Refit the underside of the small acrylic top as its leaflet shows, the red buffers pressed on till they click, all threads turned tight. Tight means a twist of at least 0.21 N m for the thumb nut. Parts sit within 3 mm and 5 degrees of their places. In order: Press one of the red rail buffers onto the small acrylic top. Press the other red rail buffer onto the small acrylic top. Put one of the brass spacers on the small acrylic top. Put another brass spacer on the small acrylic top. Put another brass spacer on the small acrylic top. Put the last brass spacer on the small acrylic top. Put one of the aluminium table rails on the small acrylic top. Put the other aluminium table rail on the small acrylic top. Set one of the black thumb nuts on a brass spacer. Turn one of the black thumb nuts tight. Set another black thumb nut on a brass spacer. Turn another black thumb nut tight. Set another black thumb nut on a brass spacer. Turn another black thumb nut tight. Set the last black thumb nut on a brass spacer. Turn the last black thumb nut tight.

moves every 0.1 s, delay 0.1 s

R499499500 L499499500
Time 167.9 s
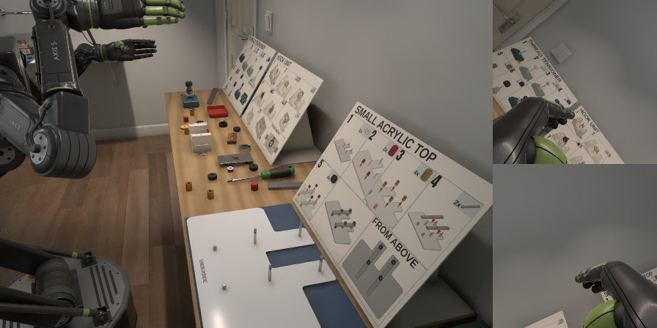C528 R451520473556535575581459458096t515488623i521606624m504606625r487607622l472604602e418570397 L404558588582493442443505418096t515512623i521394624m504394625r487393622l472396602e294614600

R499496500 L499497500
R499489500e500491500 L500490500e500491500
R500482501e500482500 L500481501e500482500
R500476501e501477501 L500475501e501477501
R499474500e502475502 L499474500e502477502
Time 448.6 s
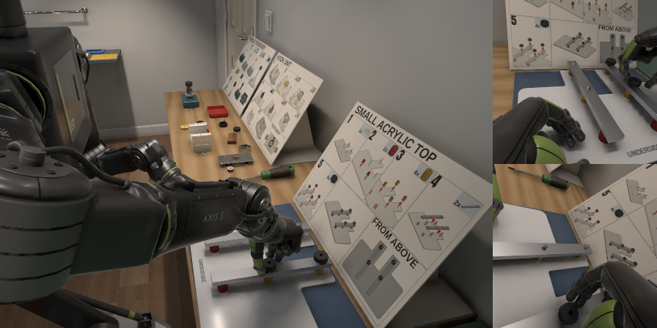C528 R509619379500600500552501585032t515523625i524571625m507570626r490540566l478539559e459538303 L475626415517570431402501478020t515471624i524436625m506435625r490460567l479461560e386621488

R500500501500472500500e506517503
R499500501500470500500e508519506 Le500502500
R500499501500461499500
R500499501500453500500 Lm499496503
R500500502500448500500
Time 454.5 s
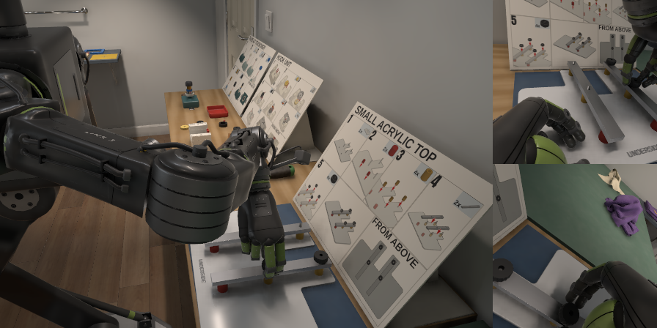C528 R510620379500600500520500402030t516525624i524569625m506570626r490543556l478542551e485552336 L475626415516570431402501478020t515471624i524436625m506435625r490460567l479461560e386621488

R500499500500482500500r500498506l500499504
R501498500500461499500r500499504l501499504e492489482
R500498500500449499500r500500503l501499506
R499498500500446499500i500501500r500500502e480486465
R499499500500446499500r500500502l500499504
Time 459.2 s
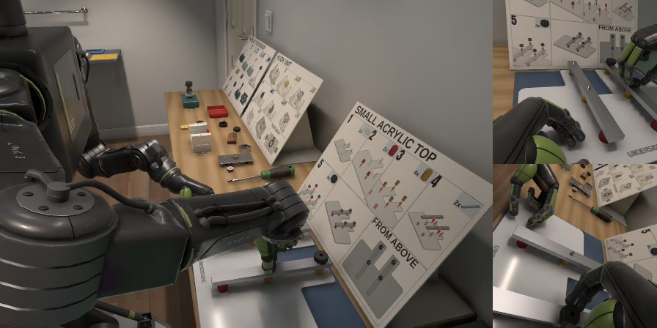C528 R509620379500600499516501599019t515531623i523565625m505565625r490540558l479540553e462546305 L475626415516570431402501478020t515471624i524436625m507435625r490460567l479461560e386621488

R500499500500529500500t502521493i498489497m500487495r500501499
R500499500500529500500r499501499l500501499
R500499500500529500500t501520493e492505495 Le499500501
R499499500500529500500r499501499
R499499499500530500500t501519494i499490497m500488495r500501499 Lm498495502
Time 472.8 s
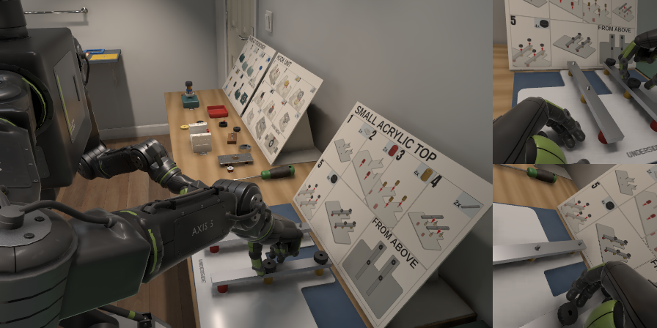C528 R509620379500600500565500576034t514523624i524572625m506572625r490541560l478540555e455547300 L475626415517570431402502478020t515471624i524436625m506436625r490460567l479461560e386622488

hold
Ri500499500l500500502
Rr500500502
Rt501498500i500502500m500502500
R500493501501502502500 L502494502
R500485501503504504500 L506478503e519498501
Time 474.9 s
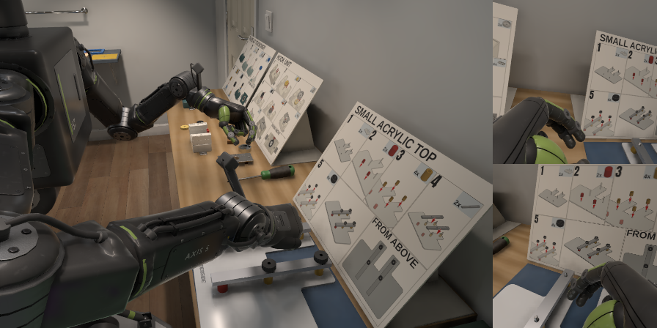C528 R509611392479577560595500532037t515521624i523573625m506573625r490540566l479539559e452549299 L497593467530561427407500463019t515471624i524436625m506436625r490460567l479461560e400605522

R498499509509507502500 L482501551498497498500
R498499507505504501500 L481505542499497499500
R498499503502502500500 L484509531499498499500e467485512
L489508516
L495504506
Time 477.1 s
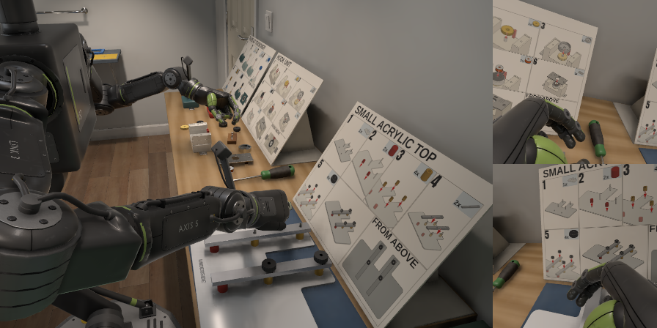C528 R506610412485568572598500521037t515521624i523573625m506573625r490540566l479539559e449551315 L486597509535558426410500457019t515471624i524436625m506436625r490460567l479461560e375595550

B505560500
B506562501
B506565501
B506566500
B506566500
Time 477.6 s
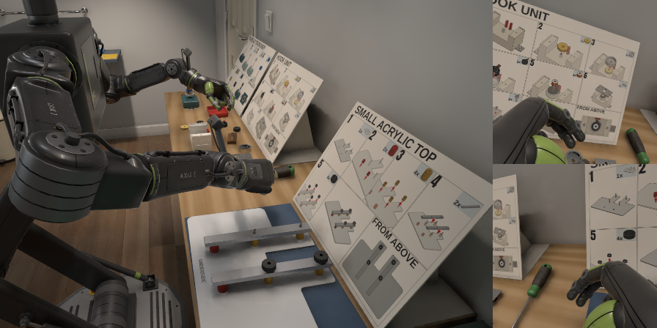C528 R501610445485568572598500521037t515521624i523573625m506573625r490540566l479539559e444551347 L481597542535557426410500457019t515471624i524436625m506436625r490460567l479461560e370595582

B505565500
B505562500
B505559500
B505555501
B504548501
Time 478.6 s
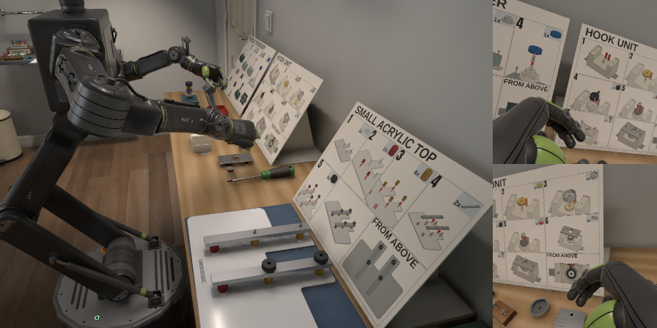C528 R492610502484568572598500521037t515521624i523573625m506573625r490540566l479539559e436551403 L472597599536557426410500457019t515471624i524436625m506436625r490460567l479461560e361595638

hold
hold
hold
hold
hold
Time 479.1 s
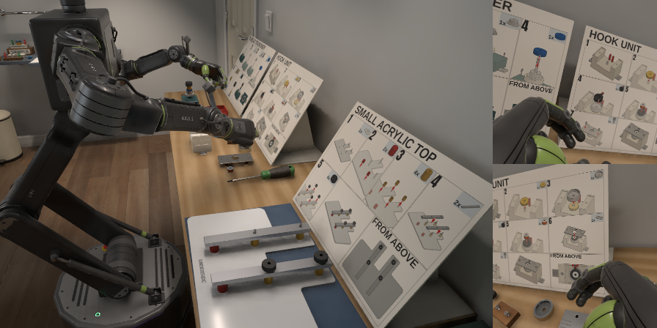C528 R492610503485568572598500521037t515521624i523573625m506573625r490540566l479539559e435551406 L472597600536557426410500457019t515471624i524436625m506436625r490460567l479461560e361595641

R499499516497497499500
R499500530494493498500
R498501537491490498500
R499500536489489497500
R499500535489488495500
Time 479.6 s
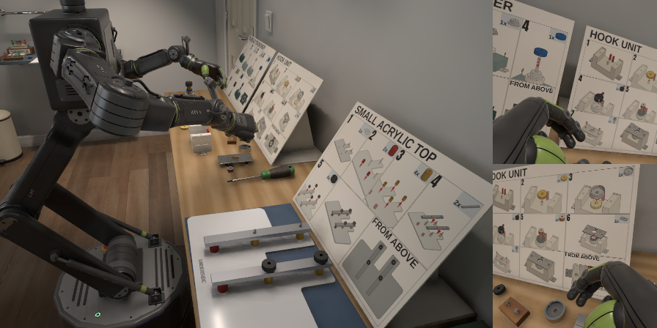C528 R492611514480574565595500530037t515521624i523573625m506573625r490540566l479539559e443554412 L472597601536557426410500457019t515471624i524436625m506436625r490460567l479461560e361595641

R498500534489487495500
R497500534489487495500e530494530
R497499534489487494500
R497499534490487493500
R497500534490487493500
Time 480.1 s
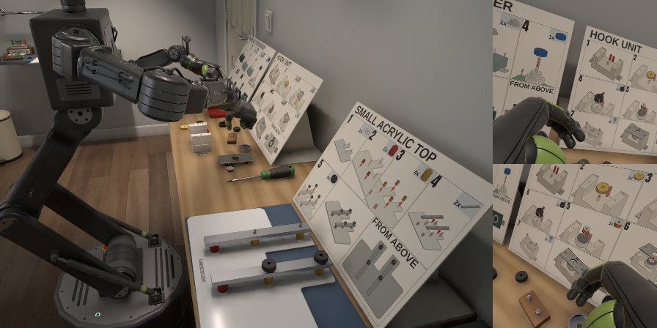C528 R491612532474587542585500553037t515521624i523573625m506573625r490540566l479539559e460553428 L472597601536557426410500457019t515471624i524436625m506436625r490460567l479461560e361595641

R497500534490487492500
R497500534491487491500
R497501533491487491500
R496501532492488491500e515491541
R496501533493488491500e512493541
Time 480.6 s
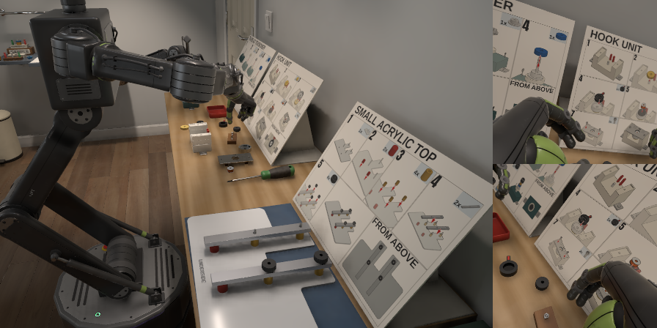C528 R490614550480596518569500573037t515521624i523573625m506573625r490540566l479539559e471551449 L472597601536557426410500457019t515471624i524436625m506436625r490460567l479461560e361595641

R496502533493487490500e509495540
R496503535493487490500
R495507533494488490500
R496512526496491492500
R498516516498495495500
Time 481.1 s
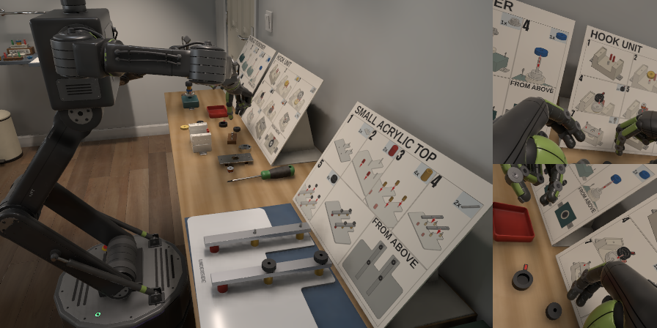C528 R489616568496600502549500587037t515521624i523573625m506573625r490540566l479539559e476548472 L472597601536557426410500457019t515471624i524436625m506436625r490460567l479461560e361595641

R498511507
hold
hold
hold
R500499499
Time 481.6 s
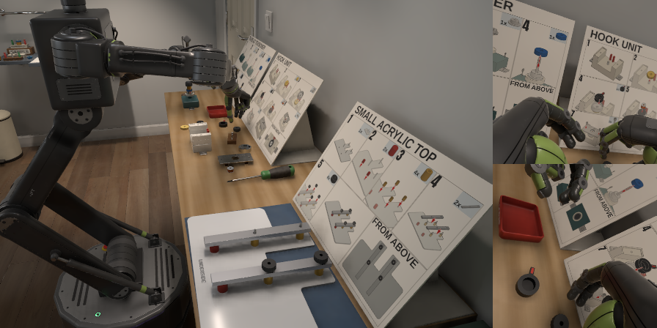C528 R489621572500600500545500589037t515521624i523573625m506573625r490540566l479539559e475551477 L472597601536557426410500457019t515471624i524436625m506436625r490460567l479461560e361595641

hold
R501503498
R503510496
R503515495
R502517497
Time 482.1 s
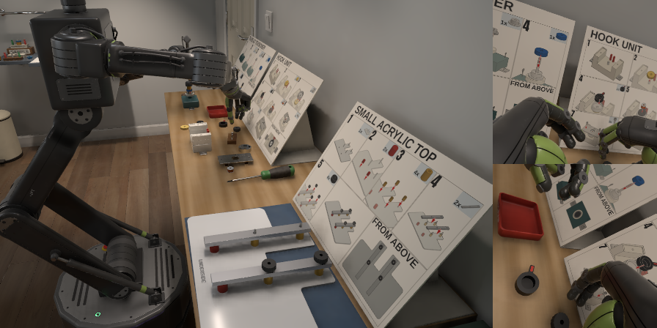C528 R490623572500600500545500589037t515521624i523573625m506573625r490540566l479539559e475552477 L472597601536557426410500457019t515471624i524436625m506436625r490460567l479461560e361595641

R501516498e499507504
R499515499
R499510500
R499505499
R499500499
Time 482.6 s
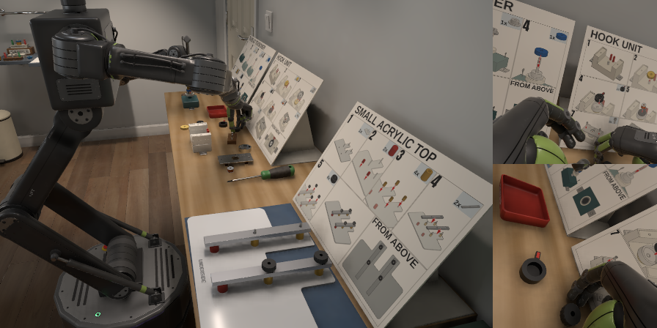C528 R490632571500600500545500589037t515521624i523573625m506573625r490540566l479539559e475557478 L472597601536557426410500457019t515471624i524436625m506436625r490460567l479461560e361595641

hold
Rt500500501
Rt500511500i500490500m500489500
Rt501509499i500497500m500495499r500501499
Rt502525493i499489498m500488496r500500497l500500498
Rt504538484i498482494m500483492l501500497
Rt504537483i498480493m499480492r500500497
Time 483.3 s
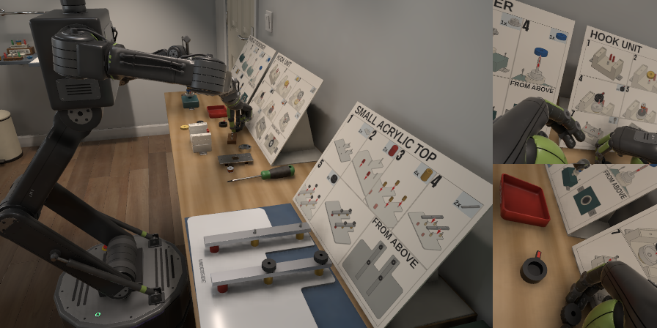C528 R490632571500600500545500589022t516530623i523567625m506566624r490540565l478539559e474557478 L472597601536557426410500457019t515471624i524436625m506436625r490460567l479461560e361595641

Rt503534484i497480493m499480492r500500497l501501497
hold
Rm501482492r500500497l500500498
Rt503532485i498482494m501483492r500500497l500500498
Rt502530487i499483495m500484493l500500498
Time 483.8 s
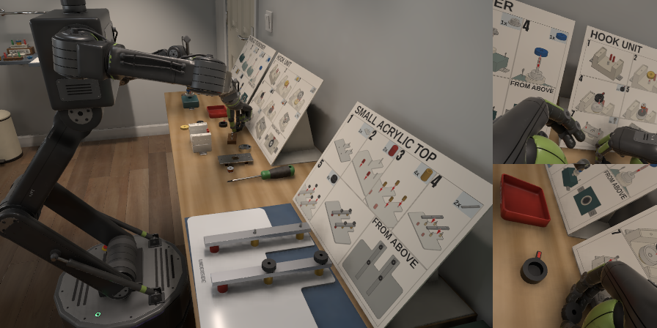C528 R490632571500600500545500589018t516532623i523566625m505565624r491540561l479540555e474557478 L472597601536557426410500457019t515471624i524436625m506436625r490460567l479461560e361595641

Rt502528488i499484495m499485493r499501498l500501498
R499493499500499500500t501525490i498486496m499487494r499501498l500501498
R499482498500497500500t501523491i498487496m500488495
R501471494500494499500t501522492i498488496r500501499l500501499
R503464486500490499500t501521492i498489496m500489495l500501499
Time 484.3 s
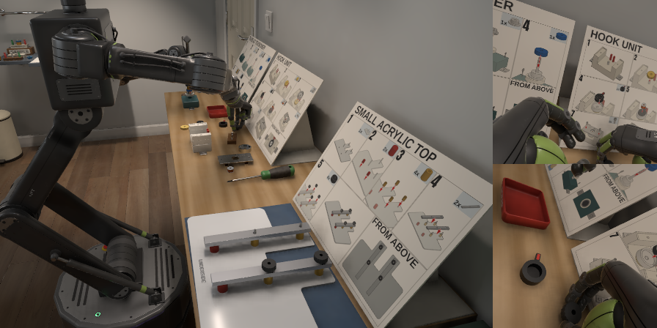C528 R490629571500600500543500590019t516532623i524566625m505565624r490541557l478541552e475555477 L472597601536557426410500457019t515471624i524436625m506436625r490460567l479461560e361595641

R505467477500488500500t500520493m500489496r500502499
R507474470500487500500i498489497
R507482469500489500500t501524491i498488496m500488495e497489470
R505489472500492500500t502525490i498487496e497493476
R504495481500495500500e497498483
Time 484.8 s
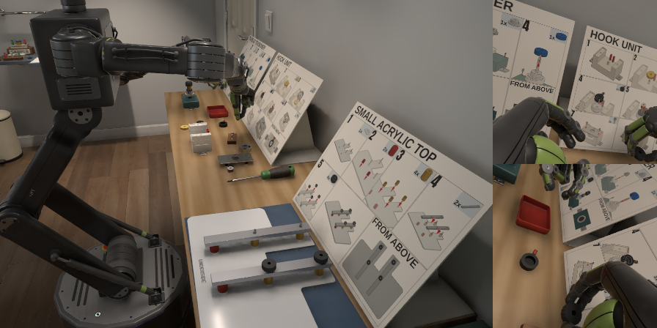C528 R493614559501600500524500597019t515531623i524565625m505565625r490543556l478542551e475545464 L472597601536557426410500457019t515471624i524436625m506436625r490460567l479461560e361595641

R501499491t502525490m500487494e499500494
Re500499500
hold
hold
hold
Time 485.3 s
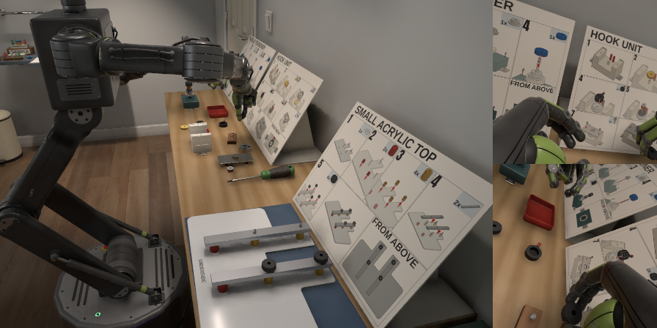C528 R494613554500600500520500598019t515531623i523565625m505565624r490543556l478542551e474544460 L472597601536557426410500457019t515471624i524436625m506436625r490460567l479461560e361595641

hold
R499499497
hold
R500499498
hold
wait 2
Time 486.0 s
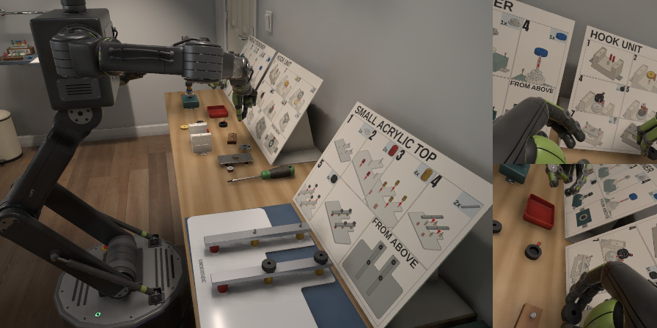C528 R495613554500600500520500598019t515531623i523565625m505565624r490543556l478542551e474544459 L472597601536557426410500457019t515471624i524436625m506436625r490460567l479461560e361595641

B500495500
B500485500
B500475500
B500465500
B500456500
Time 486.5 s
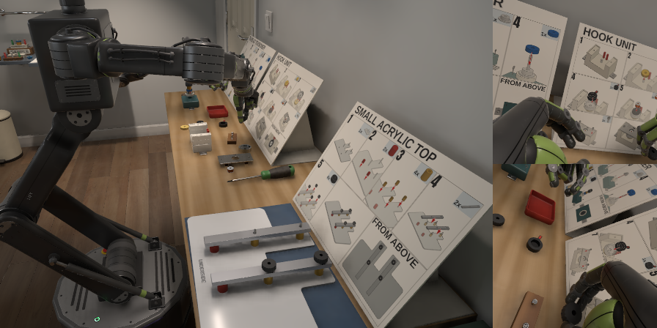C528 R496613547500600500520500598019t515531623i523565625m505565624r490543556l478542551e476544453 L473597594536557426410500457019t515471624i524436625m506436625r490460567l479461560e362595635

B500448501
B499443500
B499439500
B500435500
B500433501
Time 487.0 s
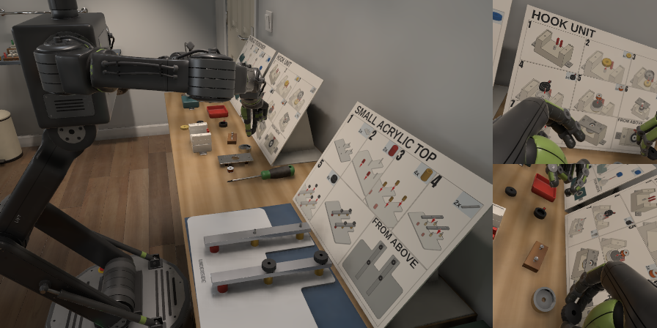C528 R503613517500600500520500598019t515531623i523565625m505565624r490543556l478542551e482544426 L480597564536557426410500457019t515471624i524436625m506436625r490460567l479461560e369595607

B500434501
B500436500
B500440500
B499445500
B499452500
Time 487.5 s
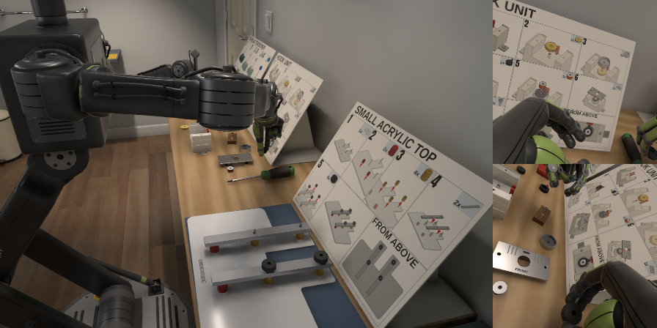C528 R512613483500600500520500598019t515531623i523565625m505565624r490543556l478542551e491544392 L489597530536558426410500457019t515471624i524436625m506436625r490460567l479461560e377595573

B500459500
B500468500
B500478500
B500488500
hold
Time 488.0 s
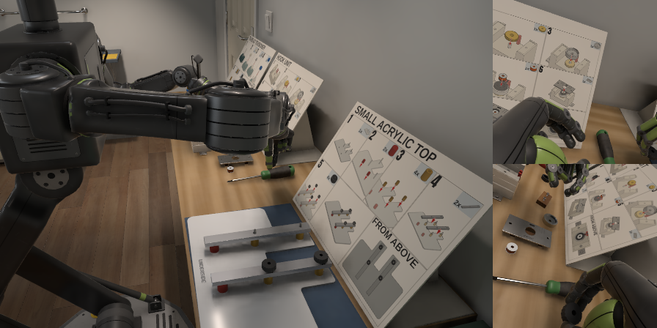C528 R516613465500600500520500598019t515531623i523565625m505565624r490543556l478542551e496544372 L493597512536558427410500457019t515471624i524436625m506436625r490460567l479461560e382595553

hold
hold
hold
Rt501526490i498486496
hold
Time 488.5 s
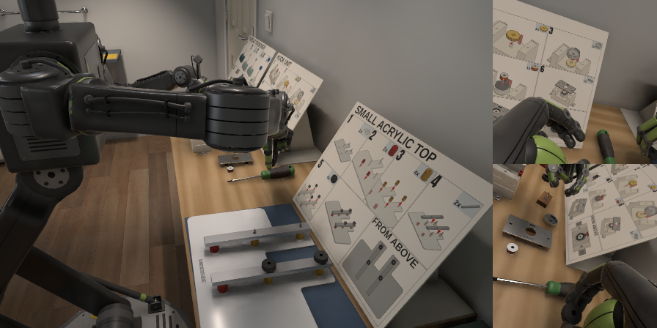C528 R516613466500600500520500598019t515531623i523565625m505565624r490543556l478542551e496544371 L493597513536557426410500457019t515471624i524436625m506436625r490460567l479461560e382595552

hold
hold
Rt501524491i498487496m501488495
hold
R501499492500497500500
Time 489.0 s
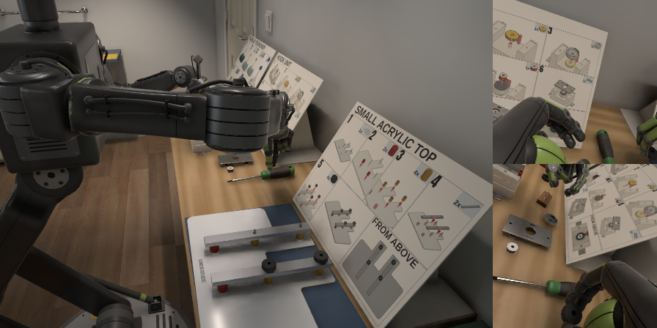C528 R516613465500600500520500598019t514531623i523565625m506565624r490543556l478542551e496544371 L493597513536557426410500457019t515471624i524436625m506436625r490460567l479461560e382595552

R503498480500492500500t502523491i499489496m500489495
R505497473500488500500
R506497472501484500500
R506498473501482500500
R505498475500481499500
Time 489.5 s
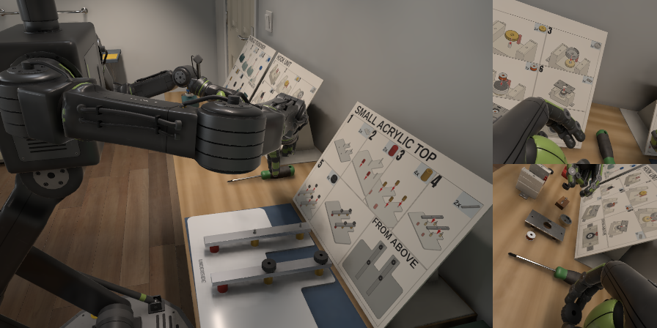C528 R518612454500600500499500600019t514531623i524565625m507565624r490543556l478542551e494548363 L493597512536557426410500457019t515471624i524436625m506436625r490460567l479461560e382595552

R505498475500481499500t503524491i498488496m499487495
R504498475500481500500
R504498475500481500500e499503498
R505498475500481500500
R505498475499481499500
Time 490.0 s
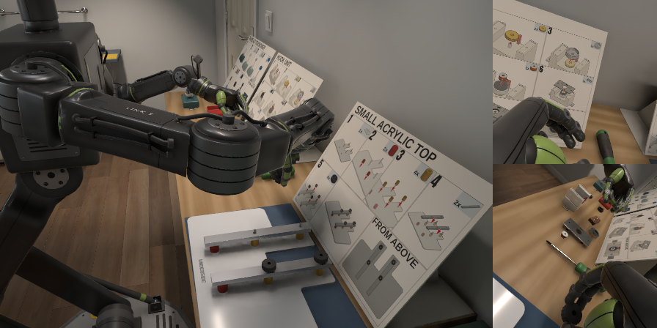C528 R521612441500600501464499593019t514531623i524565625m506565624r490543556l478542551e492552359 L493597512536557426410500457019t515471624i524436625m506436625r490460567l479461560e382595552

R504499476499482499500
R504498476500482500500t504524491
R504499476500481500500
R505499476499481500500
R505499476499481500500e503497508
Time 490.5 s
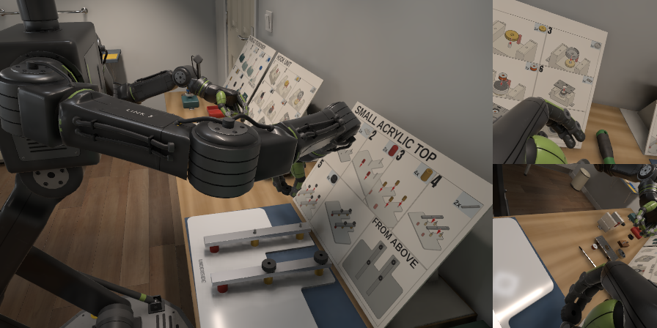C528 R524611428500600501434500575019t515531624i524565625m506565624r490543556l478542551e492553359 L493597512536557426410500457019t515471624i524436625m506436625r490460567l479461560e382595552

R504499476500482500500e503495506
R504501475500482500500
R504504476499484500500
R504509479499488499500
R502510485500492499500
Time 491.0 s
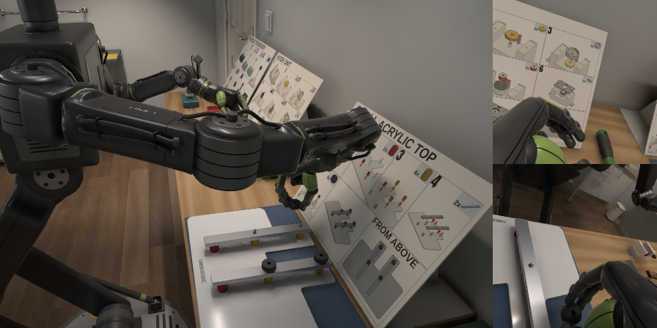C528 R527613415499600500413499550019t516531624i524565625m506565624r490543556l478542551e493552362 L493597512536557426410500457019t515471624i524436625m506436625r490460567l479461560e382595552

R500504493
hold
R499499499499500500500
hold
hold
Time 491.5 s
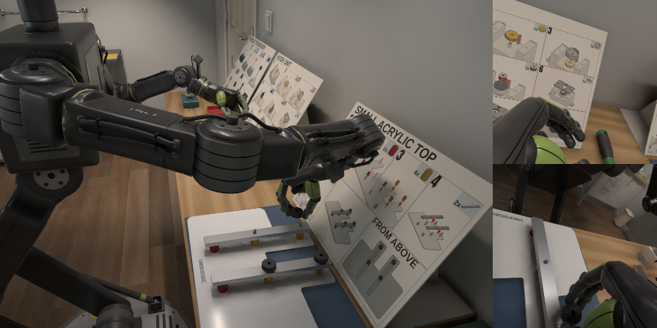C528 R527615412500600500411500545019t516531624i524565625m506565624r490543556l478542551e493553362 L493597512536557426410500457019t515471624i524436625m506436625r490460567l479461560e382595552

hold
hold
R499499501
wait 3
R502502498
R505505496
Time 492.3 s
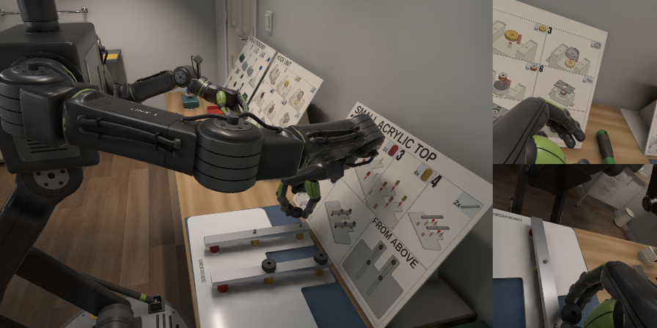C528 R528615412500600500411500546019t516531624i524565625m506565624r490543556l478542551e493554362 L493597512536557426410500457019t515471624i524436625m506436625r490460567l479461560e382595552

R506506496
R505506497
R503506499499500500500
R500505501
R499504501
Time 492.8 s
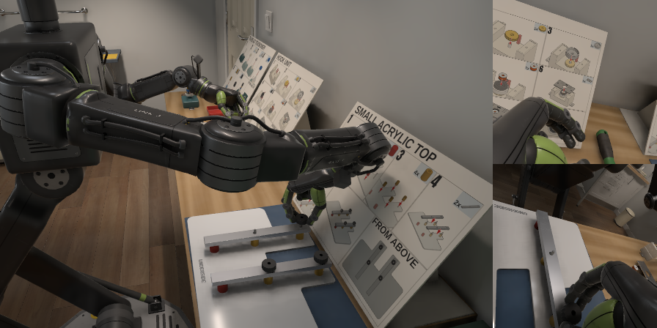C528 R530619411499600499411500545019t516531624i524565625m506565624r490543556l478542551e494555366 L493597512536557426410500457019t515471624i524436625m506436625r490460567l479461560e382595552

R499504499
hold
R499500499
hold
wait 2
R499499498500523500500e494498478 L503503485
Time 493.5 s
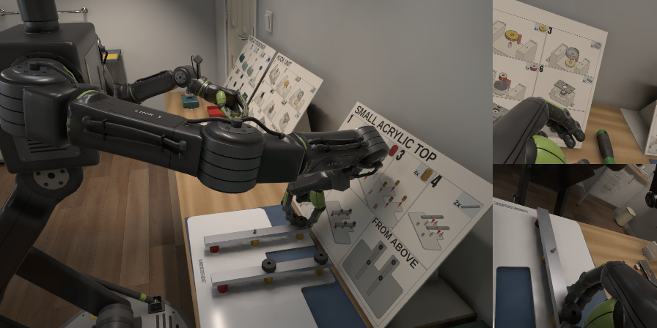C528 R530620412500600499411500545019t516531624i524565625m506565624r490543556l478542551e494556366 L493597512536557426410500457019t515471624i524436625m506436625r490460567l479461560e382595552

R499499498500545500500 L506507469501501500500
R498499497501552500500 L507509457502502501500
R498498497501554499500e474495448 L506510451502503501500
R498498498501554499500 L503511450502503501500
R498498499501552500500e476486463 L500511451503503501500
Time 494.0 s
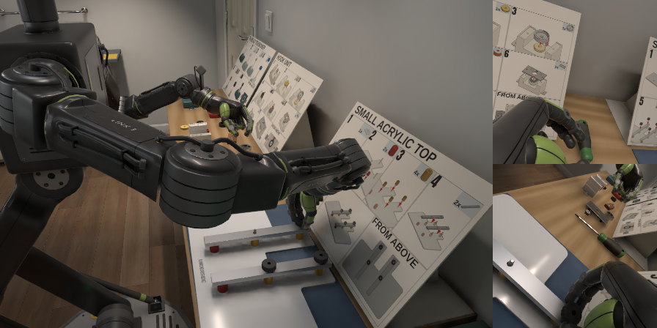C528 R530621411500600499474501596019t515531623i524565625m506565625r490543556l478542551e485555346 L496602493532559426408500460019t515471624i524436625m506436625r490460567l479461560e390604544

R498498499501544500500 L497509459502503501500
R498498499501535500500 L496507468502503501500
R498498500501531500500t504523491i497487496m500488495 L496507472
R498498500500530500500 L495506473501502500500
R498498500500528500500e499487498 L493505474501503500500
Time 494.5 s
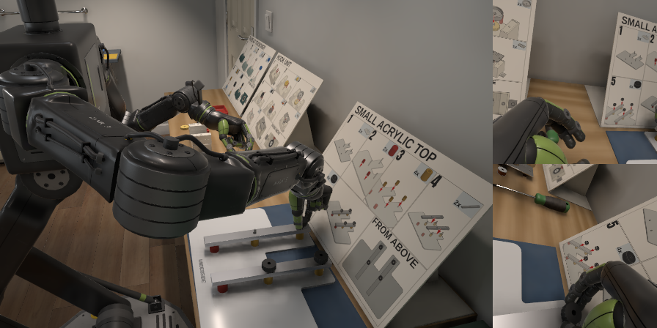C528 R529621411500600500545500589019t515531623i524565625m506565625r490543556l478542551e477549333 L495607473528563427407500464019t515471624i524436625m506436625r490460567l479461560e397612531

R498498501500527500500 L493505475502502501500
R498498501500528500500 L493505475502502501500
R498499501500531500500 L492506472501502500500
R498499502500536500500 L490507467501503500500
R499498502500541500500e512510515 L488508463502503501500
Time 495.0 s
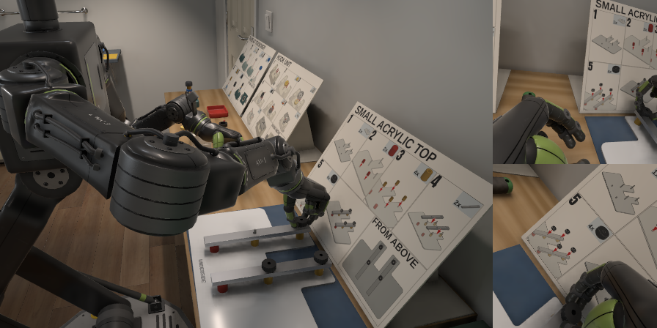C528 R529621412500600500585500552019t516532623i523566625m506565625r490543556l478542551e477548333 L491611458524565428405500468019t515471624i524436625m506436625r490460567l479461560e398616522

R499498502500546500500 L485508460503503501500
R499499503500551501500e524510535 L481509456503504501500
R500499503500554501500 L478509455502504501500e502504482
R500499503499554501500 L476509456502503500500e508501494
R500499503499554501500 L475512459502503500500e503502490
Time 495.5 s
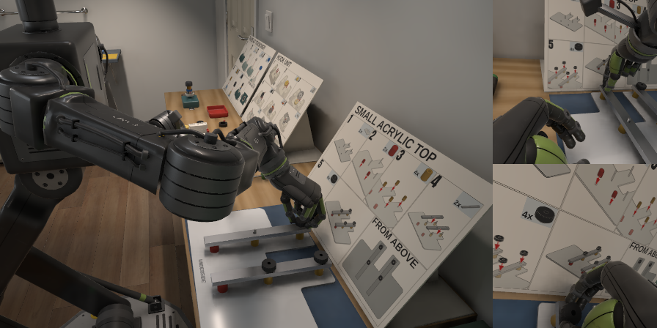C528 R529620412500600501593501464019t516531623i523565625m506565624r490543556l478542551e486553347 L482616434518569430403500475019t515471624i524436625m506436625r490460567l479461560e398621508

R500499503499554501500 L475516462502503501500e492504481
R500500503499554501500t503525490e515500545 L483521475501502501500
R500500503499552502500e514487543 L492525490501502500500
R499499503499534501500e509485528 L497518499
hold
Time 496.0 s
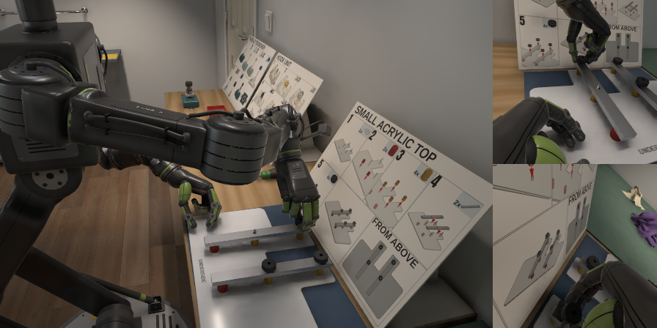C528 R530620412500600500524500403019t516531623i523565625m506565624r490543556l478542551e495555369 L474626420515571431402501479019t515471624i524436625m506437624r490460567l479461560e395622503

R499499502500502500500i498486495m500487495
Lm500498502
Rt502520492i498488496m500490496
Rt501508498i499496499m500496499
Rt500499500i500501500m500501500 Lm499497502
Rt500497500i500503500m500503500
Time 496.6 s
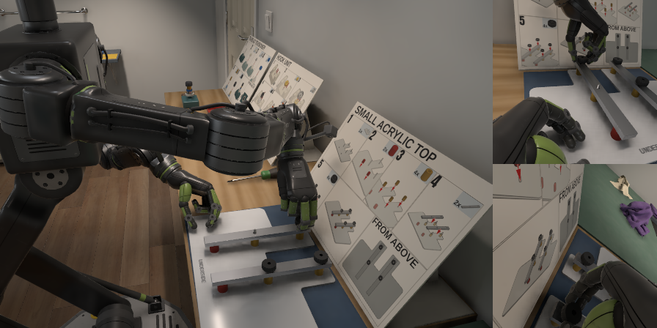C528 R530620412500600499519499402020t516531623i523566625m506566625r490543556l478542551e495553372 L474627420516571431402501479019t515471624i524436625m507437624r490460567l479461560e395622503

Rt500496500i500504500m500503500 Lm499497502
Ri500502500m500502500
R499499501500498500500i500501500 Lm499496503
R500497499500480500500m500501500
R501495497500459499500
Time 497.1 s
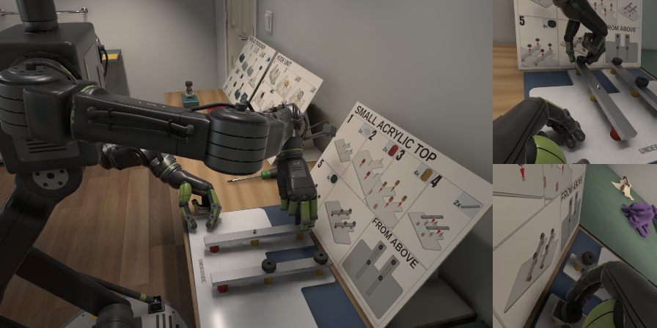C528 R530620413500600499524499403028t516527624i523570625m506570625r490543556l478542551e495553372 L474626420516570431402501479019t515471624i524436625m506437625r490460567l479461560e395622503

R500495497500448499500i500499500e491483462
R499497499500446499500t500498500m500499500r500500503l500499503e488485461 L499505501m500495502
R499498500500447499500l500498504
R499499500500447499500r500500503e480491457
R499498500500447499500m500501500r500500503l501499504 Lm500494503
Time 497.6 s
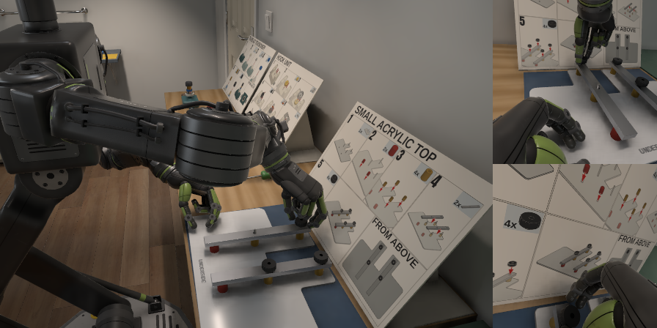C528 R530619412500600499594500465029t515525624i523569625m506569625r490542559l478540554e490546353 L474626420516570431402501479019t515471624i524436625m506437625r490460567l479461560e395622503

R499498500500447499500t500499501i500501501r500497504l501499504e477491462
R499499499500451499500r500498504 Lm499494503
R500499499500456500500i500501500r500498503e485486482
R501499500500462500500r500500502l500500502 Lm499494503
R501498501501470500500r500500502e498484499
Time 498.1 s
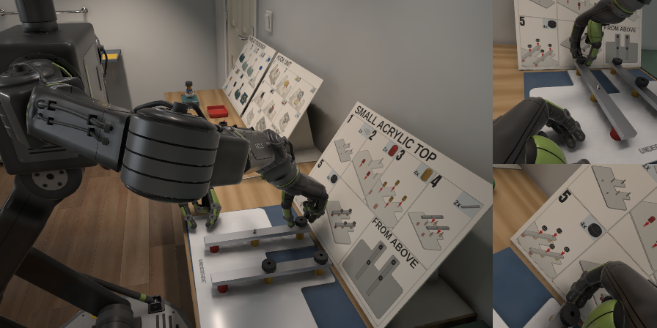C528 R529620412500600499585501553032t515524624i523570625m506570625r490540564l479539558e480541337 L474626420516571431402501479019t515471624i524436625m506437625r490460567l479461560e395622503

R501498500501476500500r500500502 Lm499493503
R501499500500478500500
R500500500500478500500e500501500
R501499500500477499500e499516497 Lm500493503
R500499499500475499500e498526495
